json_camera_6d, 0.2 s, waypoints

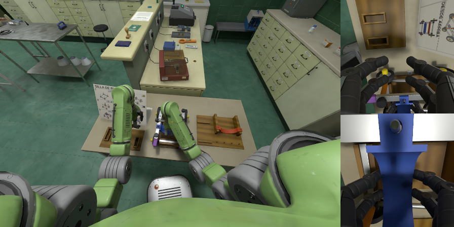R -2 118 787, 0 55 83, 11 -83 55, 45, tips 19 -30 146, 18 31 146, -18 31 146, -18 -31 146. L -207 56 714, 0 55 83, 20 -82 54, 29, tips 19 22 147, 18 -23 147, -18 -22 146, -18 23 147. Base. Head -8 56. Camera 812, 0 -56 -83
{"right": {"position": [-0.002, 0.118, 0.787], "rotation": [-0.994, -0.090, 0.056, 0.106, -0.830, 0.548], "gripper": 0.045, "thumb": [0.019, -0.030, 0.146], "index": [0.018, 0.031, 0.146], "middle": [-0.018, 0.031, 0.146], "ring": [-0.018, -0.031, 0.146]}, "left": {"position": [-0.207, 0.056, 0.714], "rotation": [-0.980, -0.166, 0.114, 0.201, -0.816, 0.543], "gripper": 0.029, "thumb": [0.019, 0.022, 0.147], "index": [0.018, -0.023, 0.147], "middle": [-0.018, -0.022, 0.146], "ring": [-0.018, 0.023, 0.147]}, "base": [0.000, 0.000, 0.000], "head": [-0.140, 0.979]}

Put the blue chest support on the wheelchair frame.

{"right": {"position": [-0.002, 0.118, 0.787], "rotation": [-0.994, -0.090, 0.056, 0.106, -0.830, 0.547], "gripper": 0.047, "thumb": [0.019, -0.032, 0.146], "index": [0.018, 0.032, 0.146], "middle": [-0.018, 0.032, 0.146], "ring": [-0.018, -0.032, 0.146]}, "left": {"position": [-0.207, 0.056, 0.714], "rotation": [-0.980, -0.166, 0.113, 0.201, -0.816, 0.543], "gripper": 0.029, "thumb": [0.019, 0.022, 0.147], "index": [0.018, -0.023, 0.146], "middle": [-0.018, -0.022, 0.146], "ring": [-0.018, 0.023, 0.147]}, "base": [0.000, 0.000, 0.000], "head": [-0.138, 0.979]}
